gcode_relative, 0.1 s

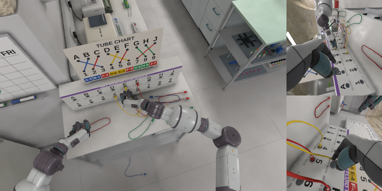R 931 4 1035, 94 4 -34, -2 100 5, 0, tips 21 46 154, 25 70 156, 9 54 93. L 780 291 1112, 86 -3 -51, 0 100 -6, 8, tips 21 -38 153, 23 -78 155, 9 -54 93. Base. Camera 427 47 2002, 42 -13 -90, -29 -96 0

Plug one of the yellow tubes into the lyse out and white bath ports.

T1 G91 G1 X0.8 Y-0.3 Z0.6
T1 M100 (thumb) 0.5 6.1 -1.7
T1 M100 (index) 1.0 -3.0 -1.7
T1 M100 (middle) 0.0 0.0 -1.6
T2 G91 G1 X0.0 Y0.0 Z0.0 A0.0 B0.0 C0.0 S7.8
